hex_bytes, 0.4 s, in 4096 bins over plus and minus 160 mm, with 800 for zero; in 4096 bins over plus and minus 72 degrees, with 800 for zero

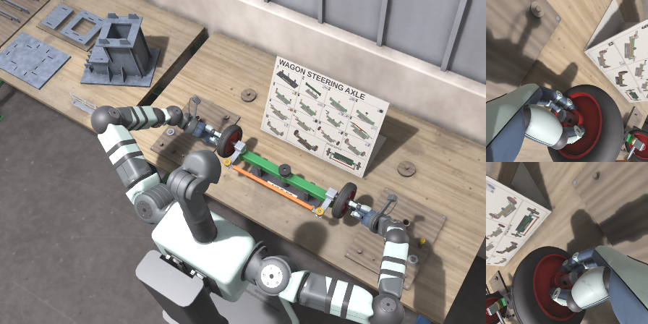R 156 1640 795, -80 1 60, 21 94 27, 21, tips 12 23 104, 20 57 105, 4 57 105, -9 37 46. L -245 1641 1065, 86 -2 -52, -18 -95 -27, 21, tips 13 -23 104, 21 -56 106, 5 -57 105, -9 -37 47. Base. Camera 1743, -10 86 51, 99 11 0

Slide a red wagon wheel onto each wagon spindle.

8038007D8800800800EA58008008008008008008008008008008008008058047DA800800800EA8800800800800800800800800800800800800800800800
